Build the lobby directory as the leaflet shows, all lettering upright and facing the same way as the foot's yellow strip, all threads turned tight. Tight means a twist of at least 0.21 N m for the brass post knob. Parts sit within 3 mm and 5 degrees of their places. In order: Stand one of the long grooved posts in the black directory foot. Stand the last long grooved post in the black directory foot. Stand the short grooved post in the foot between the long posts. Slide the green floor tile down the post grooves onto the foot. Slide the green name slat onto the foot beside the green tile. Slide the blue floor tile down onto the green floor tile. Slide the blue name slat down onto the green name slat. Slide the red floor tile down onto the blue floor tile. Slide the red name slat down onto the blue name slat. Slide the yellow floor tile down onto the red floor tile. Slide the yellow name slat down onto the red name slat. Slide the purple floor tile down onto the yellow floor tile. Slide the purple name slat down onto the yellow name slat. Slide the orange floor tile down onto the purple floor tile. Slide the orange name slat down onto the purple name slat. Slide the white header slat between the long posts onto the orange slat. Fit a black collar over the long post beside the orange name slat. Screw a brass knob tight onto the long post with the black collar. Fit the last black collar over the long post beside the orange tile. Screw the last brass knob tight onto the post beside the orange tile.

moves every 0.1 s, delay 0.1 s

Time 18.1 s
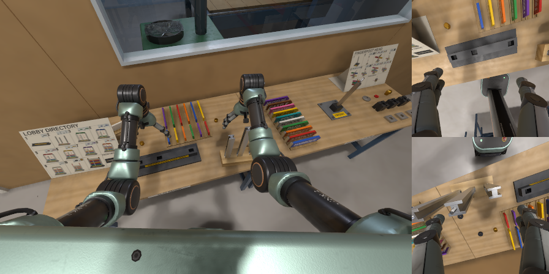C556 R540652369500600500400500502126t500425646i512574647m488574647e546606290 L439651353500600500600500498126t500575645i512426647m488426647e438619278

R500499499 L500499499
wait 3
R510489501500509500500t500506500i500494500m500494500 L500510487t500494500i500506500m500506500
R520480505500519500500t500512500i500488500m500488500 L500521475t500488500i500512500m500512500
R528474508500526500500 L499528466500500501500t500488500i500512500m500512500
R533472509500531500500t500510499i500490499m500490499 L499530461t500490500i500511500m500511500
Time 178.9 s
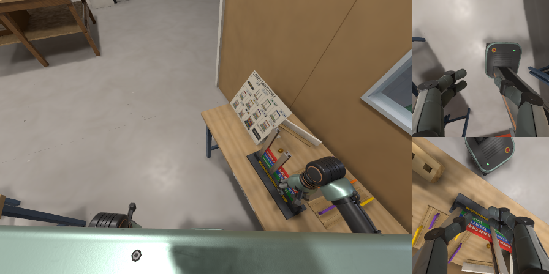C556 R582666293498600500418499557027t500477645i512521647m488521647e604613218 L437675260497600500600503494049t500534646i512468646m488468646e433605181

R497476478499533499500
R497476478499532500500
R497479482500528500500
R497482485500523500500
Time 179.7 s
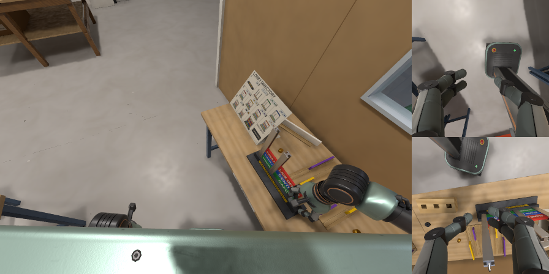C556 R580652280500600500470500595027t500477645i512521647m488521647e632578222 L437675260497600500600503494049t500534646i512468646m488468646e433605181

hold
B504494503
B513483510
B523471517
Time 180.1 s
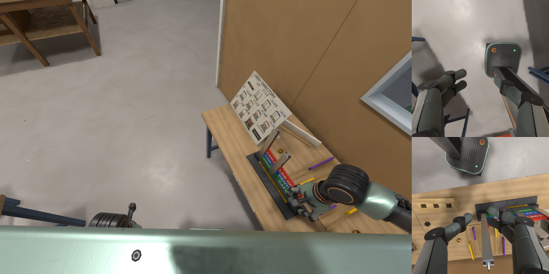C556 R581651281500600501470499595027t500477645i512521647m488521647e633578222 L438675260497600500600503494049t500534646i512468646m488468646e433605182

B529464522
B532460524
R503501503 B530461523
B524470518
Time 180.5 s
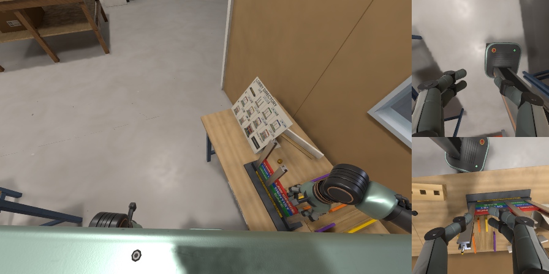C556 R580652280500600500470500595027t500477645i512521647m488521647e629578219 L437675260497600500600503494049t500534646i512468646m488468646e430605180

B514482512
hold
hold
hold
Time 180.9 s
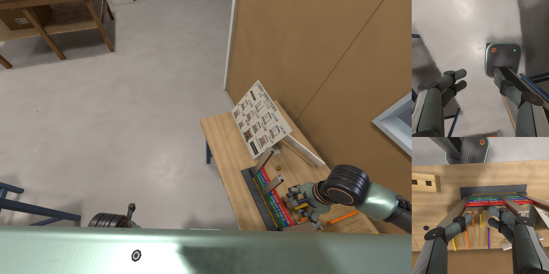C557 R579652279500600500470500595027t500477645i512521647m488521647e631578221 L436675259496600500600504494049t500534646i512468646m488468646e430604180

hold
hold
hold
hold
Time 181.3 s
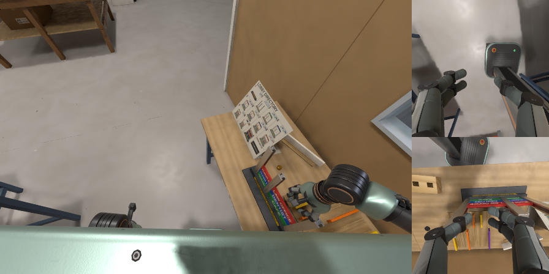C556 R581652280500600500470500595027t500477645i512521647m488521647e633578223 L437675260497600500600503494049t500534646i512468646m488468646e433605182

hold
hold
hold
R508508507
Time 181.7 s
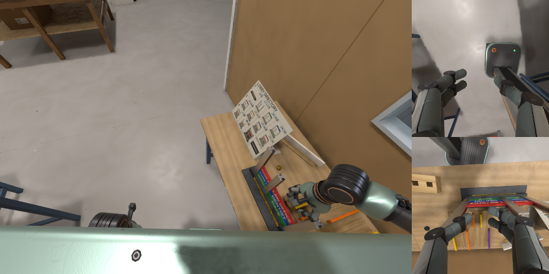C556 R580652280500600500470500595027t500477645i512521647m488521647e633578223 L437675260497600500600503494049t500534646i512468646m488468646e433605182

R520518517
R527524524
R530528527
R532530527
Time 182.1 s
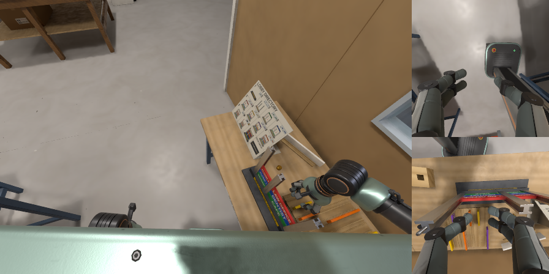C556 R588659286500600500470500595027t500477645i512521647m488521647e629584221 L437675260497600500600503494049t500534646i512468646m488468646e433605181

R532532525
R531536519
R530539513
R529544506
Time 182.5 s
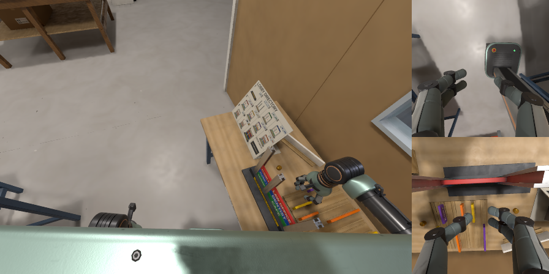C556 R604676298499600500470500595027t500477645i512521647m488521647e620599221 L437675260497600500600503494049t500534646i512468646m488468646e433605181

R526545499
R525546493
R525545492
R524544492
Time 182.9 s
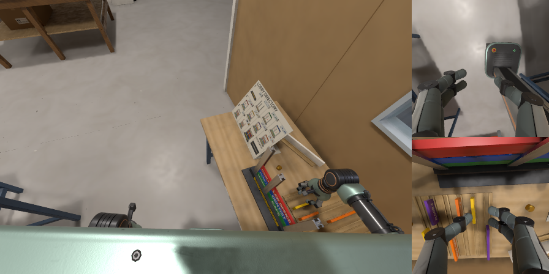C556 R615696297499600500470500595027t500477645i512521647m488521647e612608223 L437675260497600500600503494049t500534646i512468646m488468646e433605181

R523541492500501499500
R518531494
R513523495
R506511497
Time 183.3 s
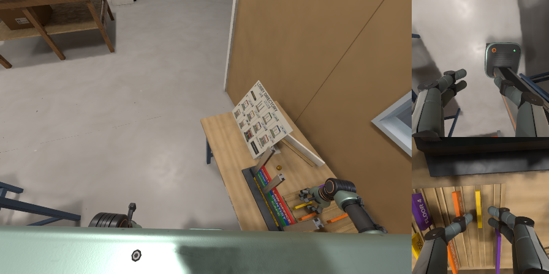C556 R625713294499600499471500596027t500477645i512521647m488521647e606614228 L437675260497600500600503494049t500534646i512468646m488468646e433605181

hold
hold
hold
hold
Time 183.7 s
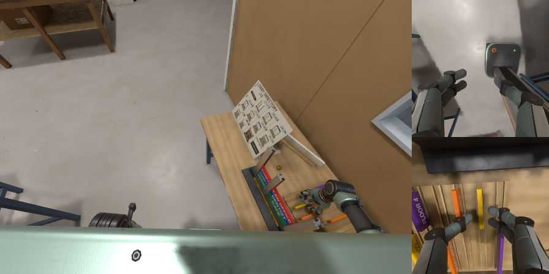C556 R626714293500600500471500596027t500477645i512521647m488521647e605615229 L437675260497600500600503494049t500534646i512468646m488468646e433605181

R501499500
R501499501
hold
hold
hold
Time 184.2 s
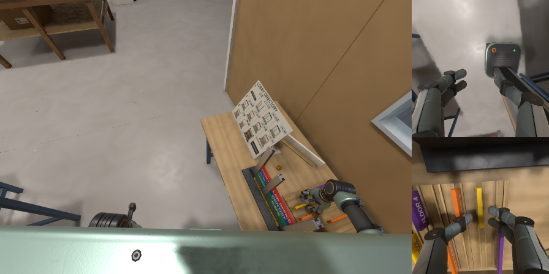C556 R626714294500600500471500596027t500477645i512521647m488521647e605614229 L437675260497600500600503494049t500534646i512468646m488468646e433605181

R500512499t500502499i500498499m500499499
R500525499t500509497i500493498m500494498
R500526500t500503499i500497499m500498499
R500519500t500509497i500492498m500493498
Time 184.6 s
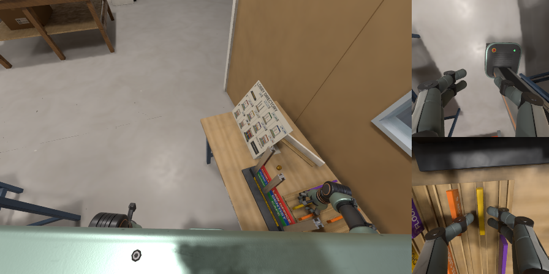C556 R626720293500600500471500596023t500480645i512519646m488520646e602617233 L437675260497600500600503494049t500534646i512468646m488468646e433605182

R499510500t500498502i500501501m500500502
Rt500503500i500498500m500498500
Rt500496503i500504502m500502502
Rt500497501i500503501
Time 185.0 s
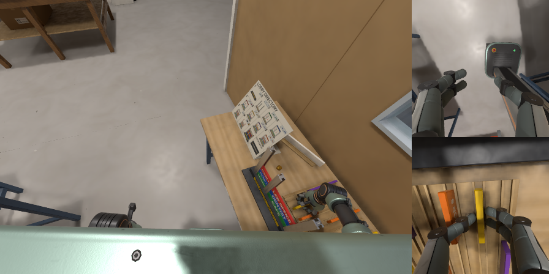C556 R626725293500600500471500596015t500484644i512516646m488517646e600619236 L437675260497600500600503494049t500534646i512468646m488468646e433605181

Rm500502501
Ri500501500
Rt500504500i500495500m500496500
R499500500t500505500m500495500
Ri500495500m500495500
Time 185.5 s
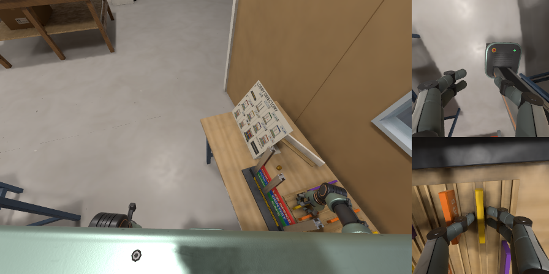C556 R626725293500600500471500596020t500481645i512518647m488518647e600619236 L437675260497600500600503494049t500534646i512468646m488468646e433605181

R499500500t500505500i500495500m500494500
Rt500505500i500495500m500495500
Rt500502500i500495500m500497500
Rt500508496i500493497m500493497
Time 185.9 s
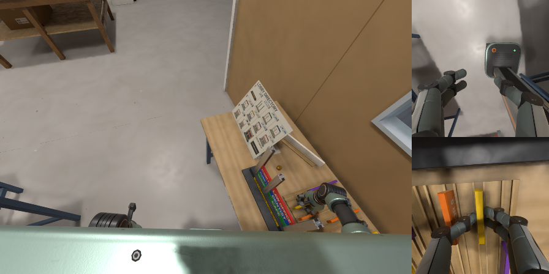C556 R626726294500600500471500596009t500486646i512513647m488513647e599619237 L437675260497600500600503494049t500534646i512468646m488468646e433605181

Rt500518491i500487493m500486493
R500498500t500525486i500481490m500480490
R500488500m500481491
R499477500500499500500
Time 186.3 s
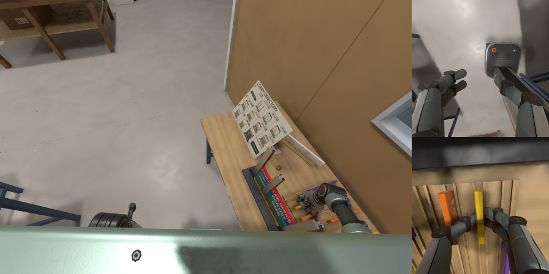C556 R626725294500600500471500596006t500488645i512511646m488511646e599619236 L437675260497600500600503494049t500534646i512468646m488468646e433605181

R497465501500497500500
R493457502500493500500i500481491m500481491
R486452503500483500500
R478451505500474501500
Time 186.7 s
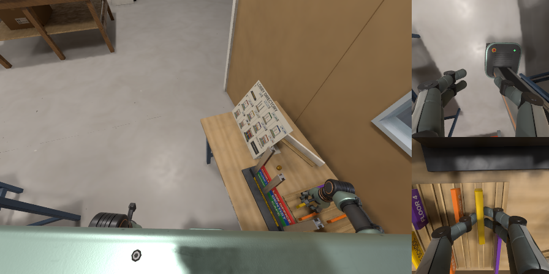C556 R625711294501600500465500594006t500488645i512511646m488511646e606614228 L437675260497600500600503494049t500534646i512468646m488468646e433605181

R475450507500471501500
R475450507500471500500
R475449507500470500500
R476450507499470501500
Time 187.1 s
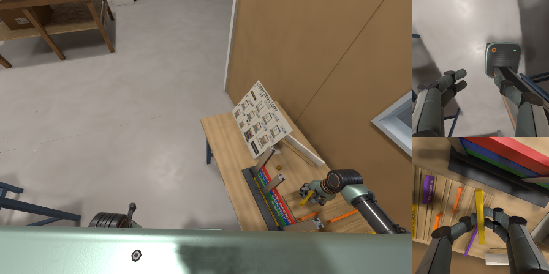C556 R616692296500600500434500576006t500488645i512511646m488511646e615605222 L437675260497600500600503494049t500534646i512468646m488468646e433605181

R475449507499470501500
R476450507500471500500
R476450506500471500500
R475449506500470501500
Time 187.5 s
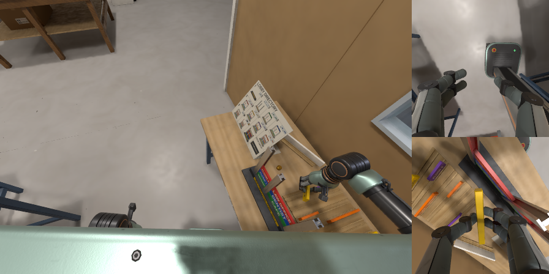C556 R604668300501600500406500534006t500488645i512511646m488511646e624594224 L437675260497600500600503494049t500534646i512468646m488468646e433605181

R475450507500470501500
R475450507499471500500
R479457506499475500500
R484467504500481500500
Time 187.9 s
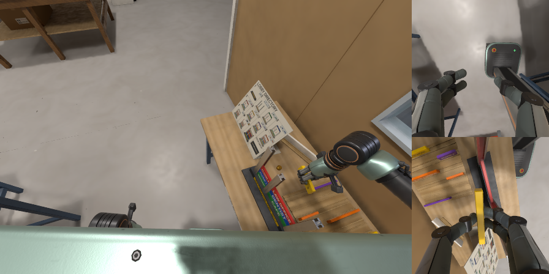C556 R594645303500600500401500489006t500488645i512511646m488511646e629588232 L437675260497600500600503494049t500534646i512468646m488468646e433605181

R491481502500489500500
hold
hold
R499500499
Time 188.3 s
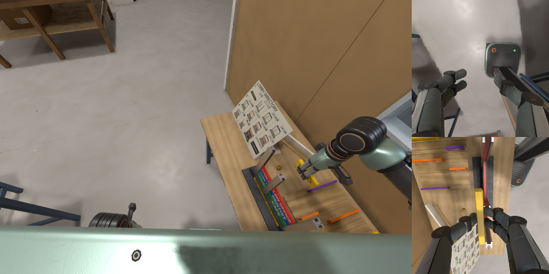C556 R590636304500600500405500470006t500488645i512511646m488511646e628591236 L437675260497600500600503494049t500534646i512468646m488468646e433605181

hold
B501501500
R499499500 B505509500
B511522499
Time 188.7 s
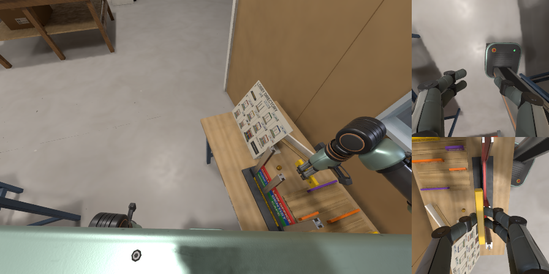C556 R589637304500600500405500470006t500488645i512511646m488511646e627591236 L437675260497600500600503494049t500534646i512468646m488468646e433605181

B517533498
B519538498
B516533499
B509519500
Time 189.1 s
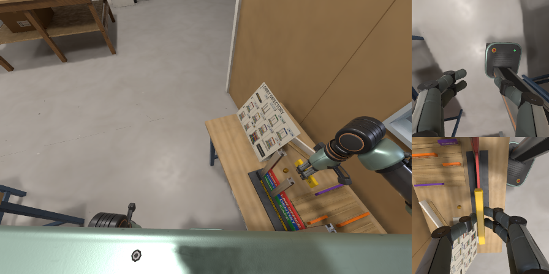C556 R588637304500600500404500470006t500488645i512511646m488511646e625592236 L436675260497600500600503494049t500534646i512468646m488468646e430605182

hold
hold
hold
hold
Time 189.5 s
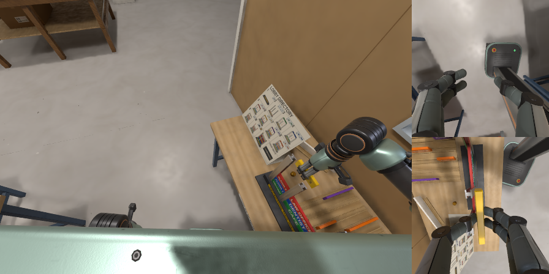C556 R590636303501600500404500470006t500488645i512511646m488511646e630590234 L438675259497600500600503494049t500534646i512468646m488468646e435605180

hold
hold
hold
hold
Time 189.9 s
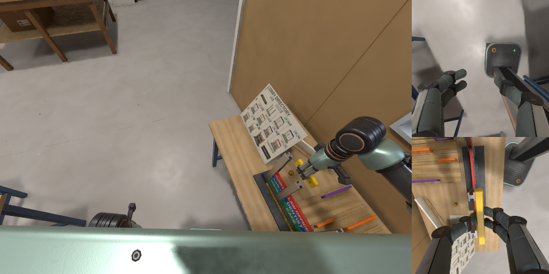C556 R589636304500600500404500470006t500488645i512511646m488511646e627592236 L437675260497600500600503494049t500534646i512468646m488468646e432605181

hold
hold
R499506499
R496512500
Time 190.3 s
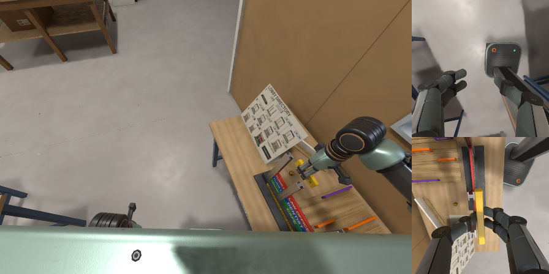C556 R589637304500600500404500470006t500488645i512511646m488511646e627591236 L437675260497600500600503494049t500534646i512468646m488468646e433605181

R496514501
R497511500
hold
R500501499
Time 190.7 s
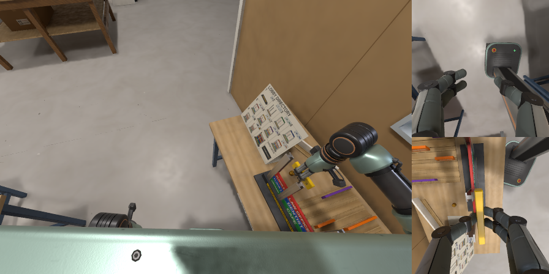C556 R589642304500600500404500470006t500488645i512511646m488511646e623598233 L437675260497600500600503494049t500534646i512468646m488468646e433605181

hold
hold
hold
hold
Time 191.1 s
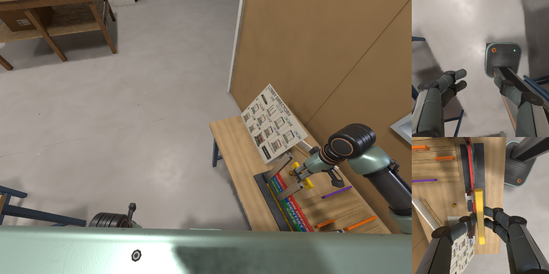C556 R589643304500600500404500470006t500488645i512511646m488511646e622599233 L437675260497600500600503494049t500534646i512468646m488468646e433605181

hold
hold
R499499500
hold
hold
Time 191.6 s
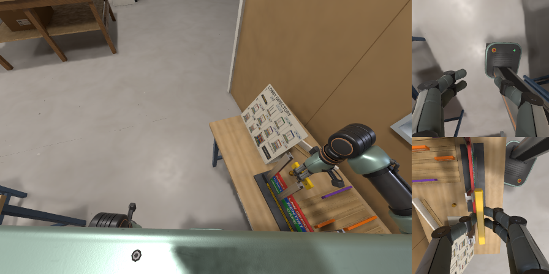C556 R589643304500600500404500470006t500488645i512511646m488511646e622599234 L437675260497600500600503494049t500534646i512468646m488468646e433605181

hold
R505503514500500502500
R512507527499500503500
R512507527499500503500
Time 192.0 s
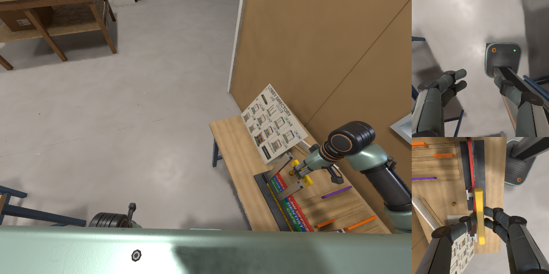C556 R591644308498600500404498471006t500488645i512511646m488511646e620601235 L437675260497600500600503494049t500534646i512468646m488468646e433605182

R509506522500500502500
R505504512500500501500
R501503503
R499503498
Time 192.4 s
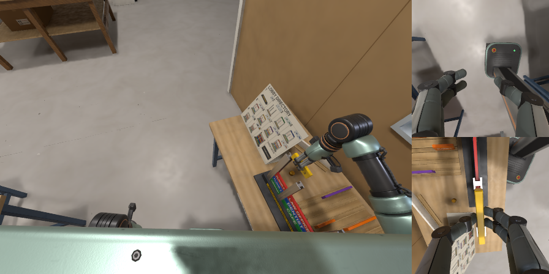C556 R594647316495600498405495470006t500488645i512511646m488511646e615607241 L437675259497600500600503494049t500534646i512468646m488468646e433605181

R499504498
R499506499
R499508500
hold
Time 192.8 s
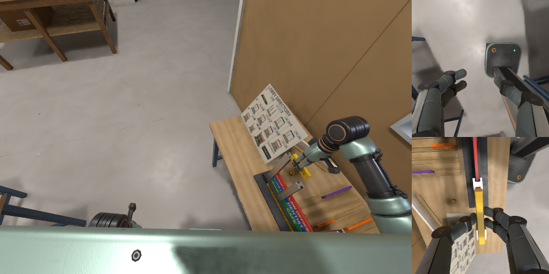C556 R594649316495600499405495471006t500488645i512511646m488511646e613608241 L437675260497600500600503494049t500534646i512468646m488468646e433605181

hold
R500499499
hold
R499501499
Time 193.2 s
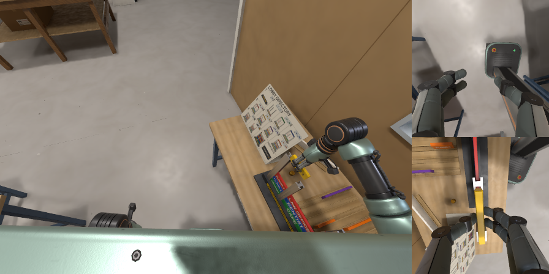C556 R594650316495600499405495470006t500488645i512511646m488511646e613609241 L437675260497600500600503494049t500534646i512468646m488468646e433605181

R499511501
R498522502
R498523501
R499520500
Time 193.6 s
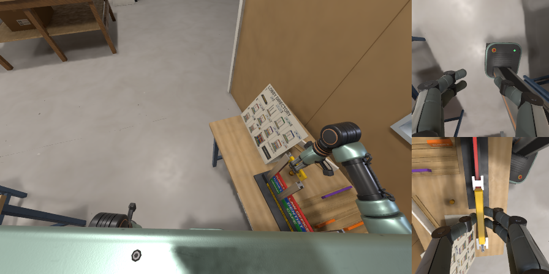C556 R594657316495600498405495471006t500488645i512511646m488511646e609612240 L437675260497600500600503494049t500534646i512468646m488468646e433605181

R499514500
R499510499
R500505499
R500501499
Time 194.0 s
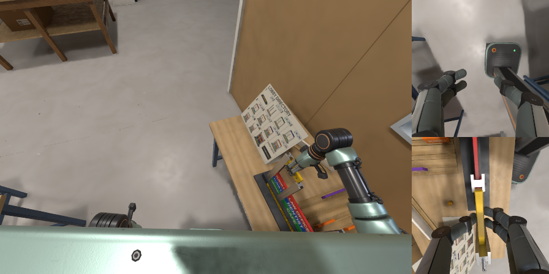C556 R594663316495600499405495471006t500488645i512511646m488511646e605615239 L437675260497600500600503494049t500534646i512468646m488468646e433605181

hold
hold
R499511500
R499525499
R499533499
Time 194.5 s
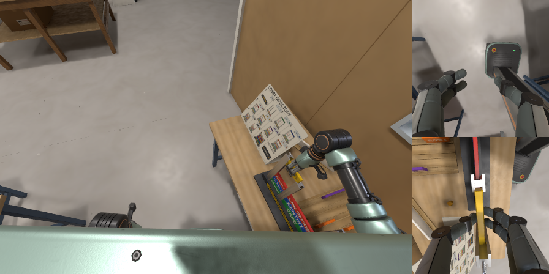C556 R594665317495600499405495470006t500488645i512511646m488511646e604616239 L437675260497600500600503494049t500534646i512468646m488468646e433605181

R500534499
R500534499t500522488m500480490
R499532499
R499523499
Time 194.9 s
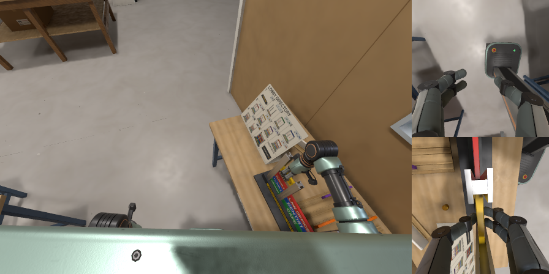C556 R594681316495600498405495471006t500488645i512511646m488511646e597620238 L437675260497600500600503494049t500534646i512468646m488468646e433605181

R500514499
hold
R499500500
hold
